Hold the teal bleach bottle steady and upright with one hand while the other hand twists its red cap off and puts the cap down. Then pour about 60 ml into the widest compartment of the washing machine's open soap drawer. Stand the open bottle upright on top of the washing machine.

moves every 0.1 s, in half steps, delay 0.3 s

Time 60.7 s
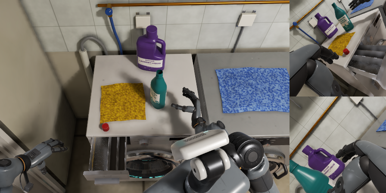C556 R538750418419502559559500581087t517495624i528598625m506599624r483599621e612746297 L402747342510598515445518418096t517513622i529394623m506393625r482393621e415672244

hold
hold
hold
hold
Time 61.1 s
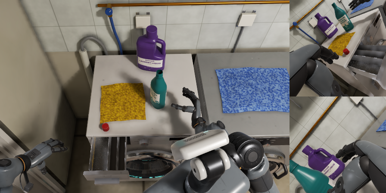C556 R538750418419502559559500581087t517495624i528598625m506599624r483599621e612746297 L402747342510598515445518418096t517513622i529394623m506393625r482393621e415672244

hold
hold
hold
hold
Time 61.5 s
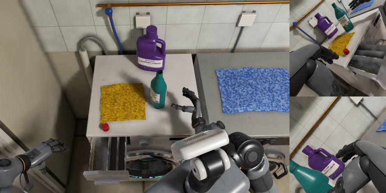C556 R538750418419502559559500581087t517495624i528598625m506599624r483599621e612746297 L402747342510598515445518418096t517513622i529394623m506393625r482393621e415672244

hold
hold
hold
hold
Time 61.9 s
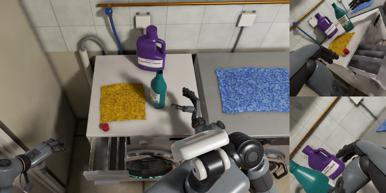C556 R538750418419502559559500581087t517495624i528598625m506599624r483599621e612746297 L402747342510598515445518418096t517513622i529394623m506393625r482393621e415672244

hold
hold
hold
hold
